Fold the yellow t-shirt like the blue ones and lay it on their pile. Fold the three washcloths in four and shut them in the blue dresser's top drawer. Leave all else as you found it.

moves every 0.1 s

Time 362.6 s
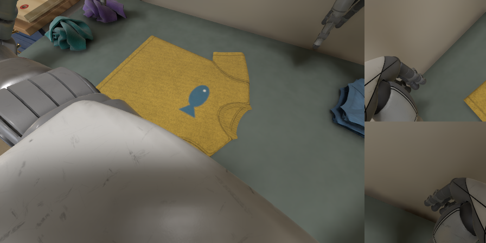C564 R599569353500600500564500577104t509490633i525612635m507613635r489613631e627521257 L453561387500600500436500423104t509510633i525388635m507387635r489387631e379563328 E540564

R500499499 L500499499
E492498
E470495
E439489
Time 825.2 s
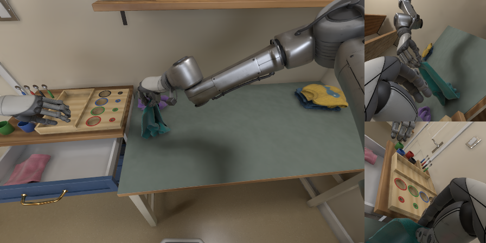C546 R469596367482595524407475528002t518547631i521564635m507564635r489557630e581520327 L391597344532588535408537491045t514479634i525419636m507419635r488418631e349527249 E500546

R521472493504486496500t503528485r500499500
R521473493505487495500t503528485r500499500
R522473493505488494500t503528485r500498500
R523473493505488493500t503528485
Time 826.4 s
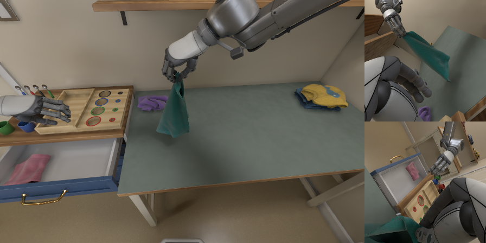C546 R499563359487592538405499469001t518547631i518564635m506564635r489555630e587478299 L390597344532588535408537491045t514479634i525419636m507419635r488418631e349527249 E500546

R530478494506487493500t503528485e516495487
R531478494505488494500t503528485e519500489
R531479494505488494500t503528485e520503490
R523485496504491495500t503527485e514503495
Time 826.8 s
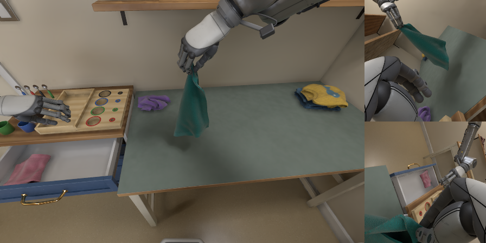C546 R511554357487589544412510453001t518547631i518564635m506564635r489554629e596477293 L390597344532588535408537491045t514479634i525419636m507419635r488418631e349527249 E500546

Rt503527485e504502500
R502499500t503528485
Rt503528485
Rt503528485
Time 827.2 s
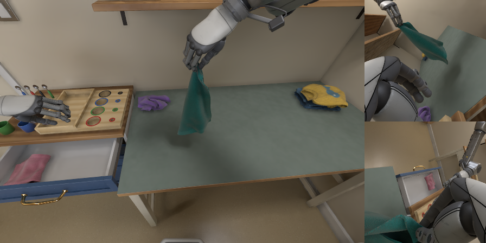C546 R513553357487589544414513450001t518547631i518564635m506564635r489554629e598477292 L390597344532588535408537491045t514479634i525419636m507419635r488418631e349527249 E500546

Rt503528485
Rt503528485
Rt503528485
Rt503528485
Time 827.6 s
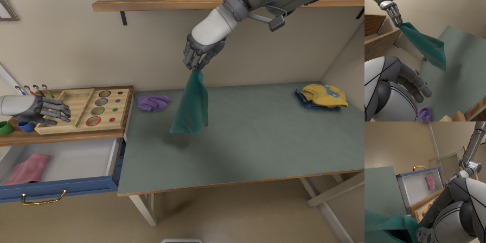C546 R513553357487589544414513450001t518547631i518564635m506564635r489554629e598477292 L390597344532588535408537491045t514479634i525419636m507419635r488418631e349527249 E500546

Rt503528485
Rt503528485
Rt503528485
Rt503528485
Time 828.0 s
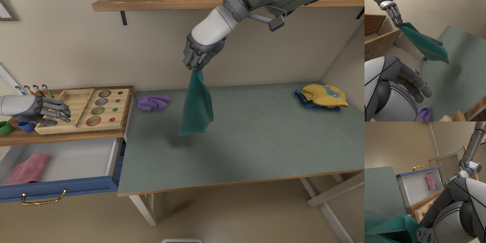C546 R513553357488589544414513450001t518547631i518564635m506564635r489554629e598477292 L390597344532588535408537491045t514479634i525419636m507419635r488418631e349527249 E500546

Rt503528485
Rt503528485
Rt503528485
Rt503528485
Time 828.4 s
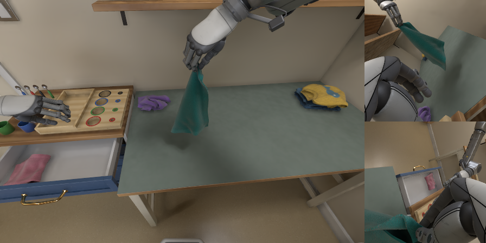C546 R513553357488589544414513450001t518547631i518564635m506564635r489554629e598477292 L390597344532588535408537491045t514479634i525419636m507419635r488418631e349527249 E500546

Rt503528485
Rt503528485
Rt503528485
Rt503528485
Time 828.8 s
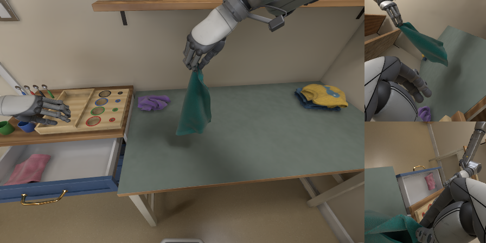C546 R513553357487589544414513450001t518547631i518564635m506564635r489554629e598477292 L390597344532588535408537491045t514479634i525419636m507419635r488418631e349527249 E500546

Rt503528485
Rt503528485
Rt503528485
Rt503528485
